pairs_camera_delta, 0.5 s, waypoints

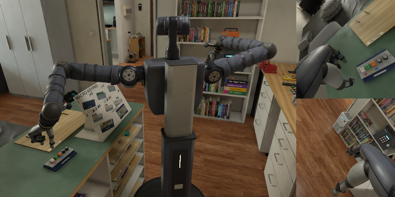R 465 -246 1558, 2 91 41, -14 -40 90, 96, tips 15 -12 123, 21 106 124, 4 106 125, -13 107 122, -28 104 102. L -458 206 946, 2 91 41, 91 15 -38, 28, tips 15 -17 124, 15 -77 126, 6 -43 74, -10 -40 66, -22 -39 59. Base. Camera 714, -2 -91 -41

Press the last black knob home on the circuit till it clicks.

R: position x=+0 y=+0 z=+0 | L: position x=-6 y=+4 z=-22 rotation rx=-0.1 ry=-0.2 rz=+0.2 grip=+1 thumb thumb_x=+0 thumb_y=-1 thumb_z=+0 index index_x=+0 index_y=+0 index_z=+0 middle middle_x=+0 middle_y=+0 middle_z=+0 ring ring_x=+0 ring_y=+0 ring_z=+0 little little_x=+0 little_y=+0 little_z=+0 | base forward=+0 left=+0 turn_left=+0.0
